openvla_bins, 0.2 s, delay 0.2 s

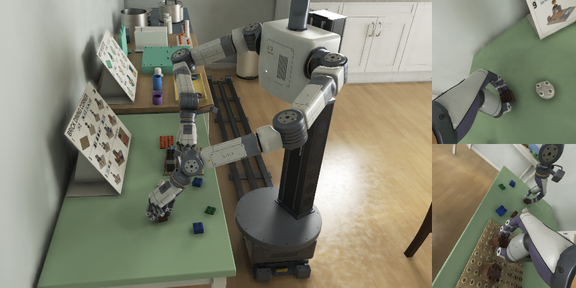R -97 53 1546, -1 84 54, -1 54 -84, 23, tips 15 24 124, 25 61 125, 6 63 124, -10 43 56, -22 41 51. L -182 234 1296, -3 85 53, 93 -18 33, 26, tips 15 -26 124, 23 -67 125, 6 -67 125, -10 -43 56, -22 -42 51. Base. Camera 918, 3 -84 -53

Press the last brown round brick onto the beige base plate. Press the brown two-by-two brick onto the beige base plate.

128 124 126 128 128 128 23 128 128 128 128 128 128 128 128 128 128 128 128 128 128 128 128 128 128 128 128 128 30 128 128 128 128 128 128 128 128 128 128 128 128 128 128 128 128 128 128
